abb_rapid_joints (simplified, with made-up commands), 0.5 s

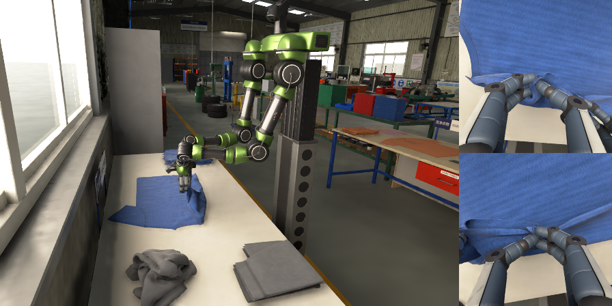R joints -13 4 90 37 -75 113, 497 -59 95, 1 2 -100, -25 -97 -2, 0, tips 0 -3 140, 12 7 144, -12 6 143. L joints -13 13 82 39 -81 107, 539 39 115, 0 -2 -100, 9 -100 2, 0, tips 0 7 142, 12 -8 144, -12 -6 144. Torso joints 766. Base. Camera 744 1498 746, -28 -92 -28, -96 29 3
T_ROB_R: MoveAbsJ [-12.8,3.6,89.7,37.1,-74.9,113.0], v10, fine, tool0;
T_ROB_R: g_MoveTo 0.0;
T_ROB_R: Set_thumb [0.0,-3.1,140.2];
T_ROB_R: Set_index [11.5,7.3,143.8];
T_ROB_R: Set_middle [-11.5,5.9,143.4];
T_ROB_L: MoveAbsJ [-13.4,12.7,81.6,38.9,-81.4,106.8], v10, fine, tool0;
T_ROB_L: g_MoveTo 0.0;
T_ROB_L: Set_thumb [0.0,7.0,141.6];
T_ROB_L: Set_index [11.5,-7.6,144.2];
T_ROB_L: Set_middle [-11.5,-6.4,143.9];
Set_torso [765.6];
Set_base [0.0,0.0,0.0];

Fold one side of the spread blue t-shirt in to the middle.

T_ROB_R: MoveAbsJ [-13.3,-1.0,100.7,37.8,-79.8,116.7], v100, fine, tool0;
T_ROB_R: Set_thumb [0.0,15.8,128.3];
T_ROB_R: Set_index [11.5,-10.3,134.9];
T_ROB_R: Set_middle [-11.5,-10.1,134.7];
T_ROB_L: MoveAbsJ [-13.5,5.8,97.7,40.0,-87.8,112.6], v150, fine, tool0;
T_ROB_L: Set_thumb [0.0,-14.6,128.0];
T_ROB_L: Set_index [11.5,10.4,135.4];
T_ROB_L: Set_middle [-11.5,11.1,135.1];
Set_base [0.1,0.1,0.0];
